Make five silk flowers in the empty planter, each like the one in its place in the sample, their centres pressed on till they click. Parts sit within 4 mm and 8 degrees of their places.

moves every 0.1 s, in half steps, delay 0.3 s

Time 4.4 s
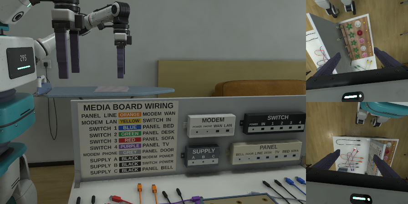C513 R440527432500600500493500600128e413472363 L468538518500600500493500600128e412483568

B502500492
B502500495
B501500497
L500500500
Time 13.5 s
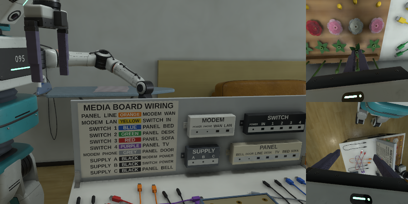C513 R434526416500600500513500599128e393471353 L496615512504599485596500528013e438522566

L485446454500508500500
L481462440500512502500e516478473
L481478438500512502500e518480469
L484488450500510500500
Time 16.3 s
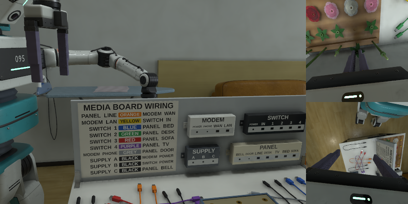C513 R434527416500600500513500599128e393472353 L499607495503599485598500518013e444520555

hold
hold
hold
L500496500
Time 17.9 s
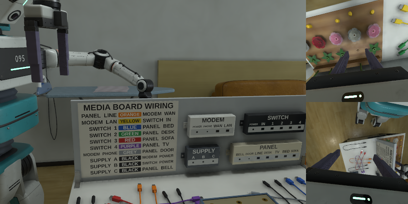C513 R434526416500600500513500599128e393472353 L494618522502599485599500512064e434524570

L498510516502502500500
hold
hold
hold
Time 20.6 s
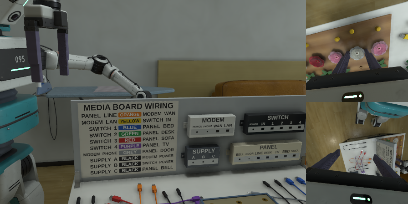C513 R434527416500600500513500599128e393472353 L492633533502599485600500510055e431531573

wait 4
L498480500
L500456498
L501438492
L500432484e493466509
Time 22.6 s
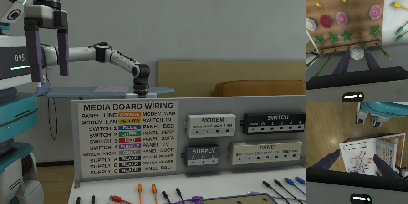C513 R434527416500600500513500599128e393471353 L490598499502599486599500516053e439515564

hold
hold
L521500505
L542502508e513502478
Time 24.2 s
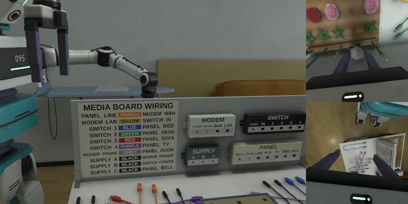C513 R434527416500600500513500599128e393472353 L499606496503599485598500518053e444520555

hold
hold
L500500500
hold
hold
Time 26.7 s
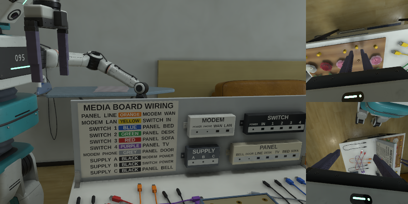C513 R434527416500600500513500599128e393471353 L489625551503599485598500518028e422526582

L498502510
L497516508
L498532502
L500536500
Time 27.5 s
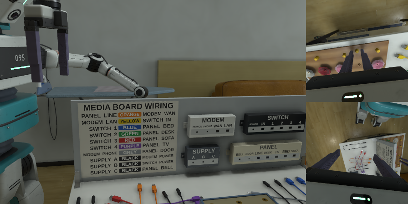C513 R434527416500600500513500599128e393471353 L489631552502599485598500518028e423529581

L500500500500500500472
hold
hold
hold
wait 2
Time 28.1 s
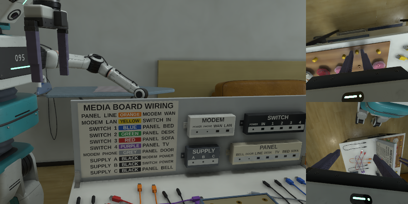C513 R434527416500600500513500599128e393471353 L489633552503599485598500518028e424530580

L500496500
L502476500
L503454493
L504440473e501472504
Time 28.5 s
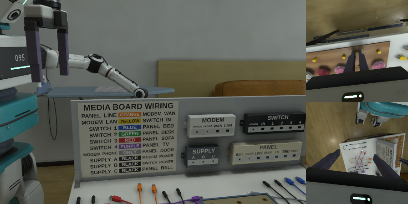C513 R434527416500600500513500599128e393471353 L489633552503599485598500518013e424530580

L509432450e508470497
L512428433e518472487
L513428425
L513428425
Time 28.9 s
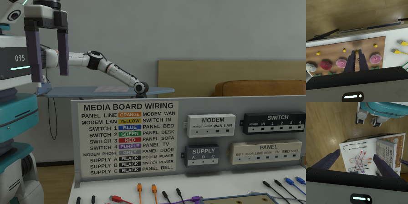C513 R434527416500600500513500599128e393471353 L489622548503599485598499518013e423526582

L513430423
L514438417
L517448411e536476458
L518462404e543478447
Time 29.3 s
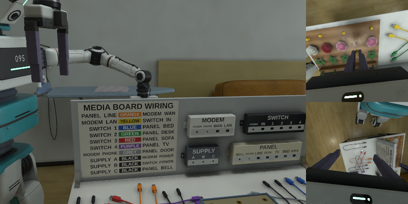C513 R434526416500600500513500599128e393472353 L492606532503599486598500518013e427520578

L518476402e546486439
L517490409e538492442
L515498421
L512500442
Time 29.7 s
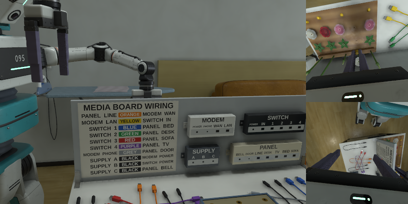C513 R434526416500600500513500599128e393471353 L496596511502599486598500518013e435515569

L508500460
L503500479
hold
L500500500
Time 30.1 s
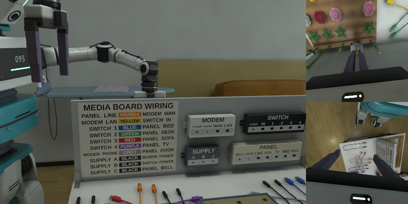C513 R434527416500600500513500599128e393472353 L499595496502599486598500518013e443514557

hold
L500502502
L499514504
L499526506
L499530506
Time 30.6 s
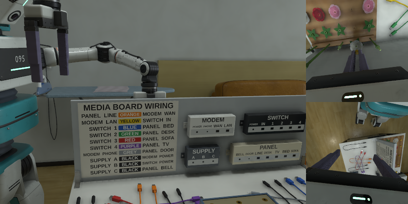C513 R434527416500600500513500599128e393472353 L499595494503599485598500518013e444515555

L499528506
L500522502
L500516500
L500510500
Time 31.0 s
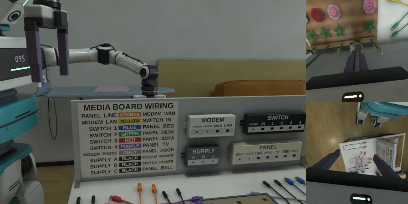C513 R434527416500600500513500599128e393472353 L499600495502599485598500518013e444517555

hold
hold
hold
L500504500
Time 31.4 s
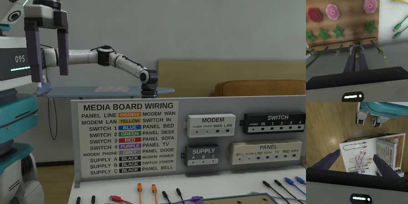C513 R434527416500600500513500599128e393472353 L499603496503599485598500518013e444519555

L500512500
L500516500
L498520500
L498520502
L497520505
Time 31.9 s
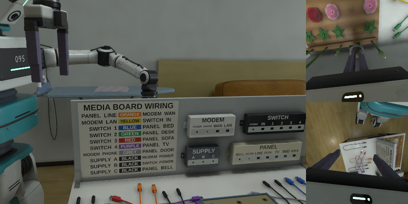C513 R433526416500600500513500599128e393472353 L499604495503599485598500518013e444519555

hold
hold
L497508505502500502509
L497498505
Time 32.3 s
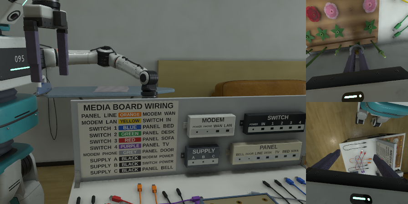C513 R433527416500600500513500599128e393472353 L499604495503599485598499518013e444520555

L498490502e500490500
L500484500e500488500
L500488500e500492500
L500496500e500498500
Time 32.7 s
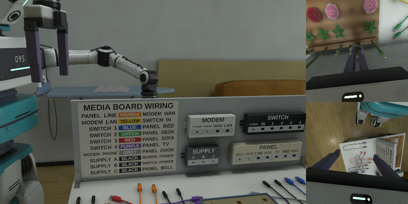C513 R434527416500600500513500599128e393472353 L499604496503599485598500518013e444520555

Le500500500
hold
hold
hold
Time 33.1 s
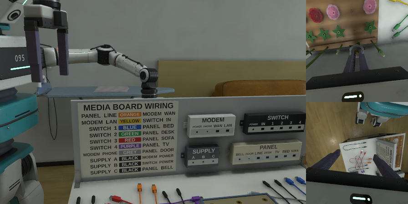C513 R434527416500600500513500599128e393472353 L499602496503599486598500518014e444518555

L500506500
L500510500
L500510500
L500508500
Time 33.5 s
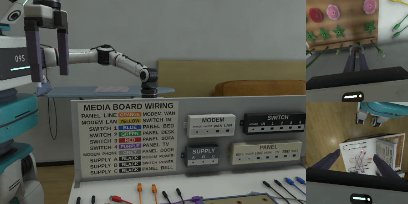C513 R434526416500600500513500599128e393472353 L499602496503599486598500518014e444518555

hold
L502502500500500500513
hold
L500500498
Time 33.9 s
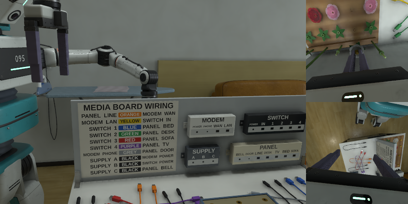C513 R434527416500600500513500599128e393472353 L499604496503599486598500518014e444519555

hold
hold
hold
hold
hold
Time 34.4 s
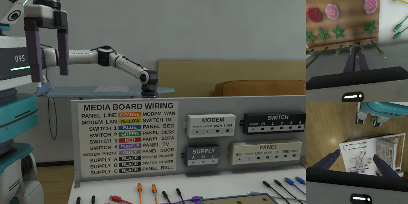C513 R434527416500600500513500599128e393472353 L499604495503599486598500518014e444519555

L500498502
L500482502
L494466503
L468476515500506500500
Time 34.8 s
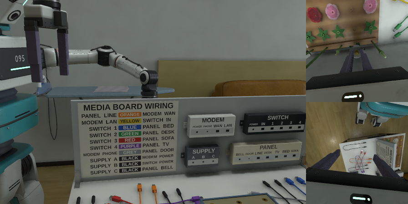C513 R434527416500600500513500599128e393472353 L499604495503599486598500518027e444519555

L441498527500512500500e471490551
L428522535500514500500e464496558
L425538537500516500500e462506556
L432558532498518502500
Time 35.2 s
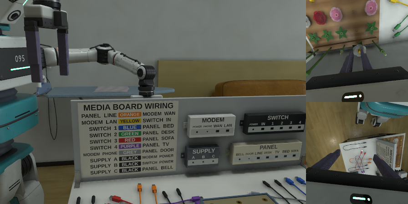C513 R434527415500600500513500599128e393472353 L494599498502599486599500515027e442517559

L447570524498518502500
L466572515500516502500
L483564509500514500500
L492550503500510500500
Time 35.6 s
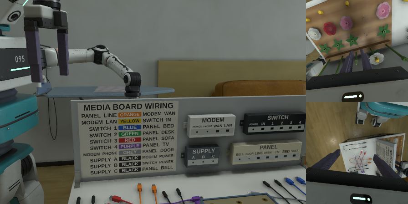C513 R433527416500600500513500599128e393472353 L479609505501599485600500502027e434518570

L498534500500506500500
L500518500
hold
hold
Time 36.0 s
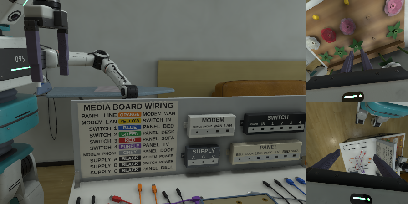C513 R434526416500600500513500599128e393472353 L475622507499599485600500493027e433525571

hold
L501500506
L500502512
L499516510e502500498
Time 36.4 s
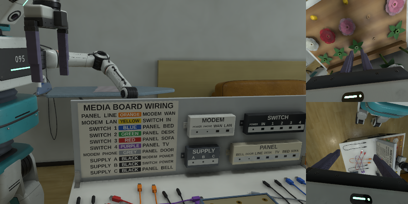C513 R434527416500600500513500599128e393472353 L475624507499599485600500492027e434526571

L500532502
L502536500
L500530500
L500516500
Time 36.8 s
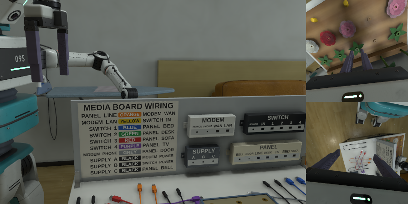C513 R434526416500600500513500599128e393472353 L475626509499599485600500492027e433526571

hold
hold
L500500500500500500486
hold
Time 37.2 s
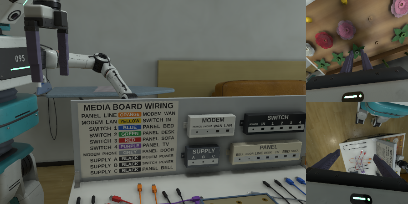C513 R434527416500600500513500599128e393472353 L475631508499599485600500492027e434528570

hold
hold
hold
hold
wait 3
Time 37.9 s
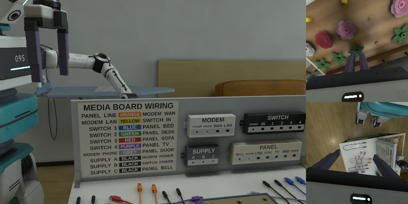C513 R434527416500600500513500599128e393472353 L475631508499599485600500492014e434528570

hold
hold
hold
hold
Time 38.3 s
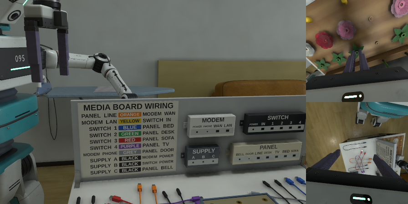C513 R434527416500600500513500599128e393472353 L475631508499599485600500492014e434528570

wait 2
L500480500
L500456500
L500438500
L498430500
L500426500e494466511
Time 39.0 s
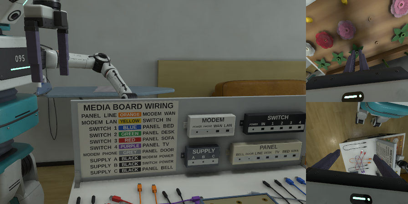C513 R434527416500600500513500599128e393472353 L475630508499599485600500492013e434528570

L502426500e493462507
L505428493
L510432486500498502500
L521440475500490502500
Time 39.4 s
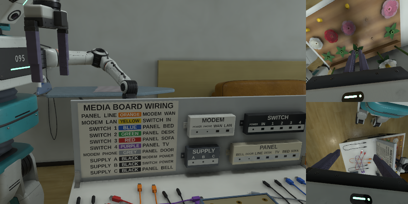C513 R434526416500600500513500599128e393472353 L475614508499599485600499492013e431521574

L529452463500482500500
L536468456502476500500
L539478452500472500500
L534488459500476500500
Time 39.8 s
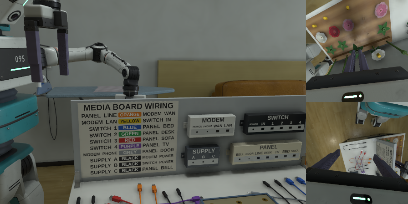C513 R434526416500600500513500599128e393472353 L478599505499599484600500496013e432515572

L524496470500484500500
L512500484
L503500495
hold
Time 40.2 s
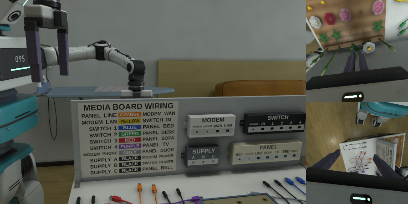C513 R434527416500600500513500599128e393472353 L486594496502599485599500514013e439513564

hold
L485502496
L469508493e493492509
L460514492
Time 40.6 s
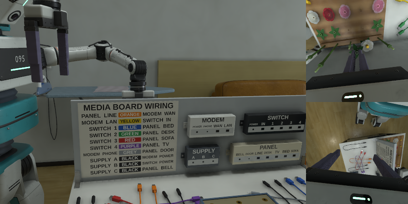C513 R434527416500600500513500599128e393472353 L487594494502599485598500518013e440513562

L464518491
L479526495
L492530499
L498528500
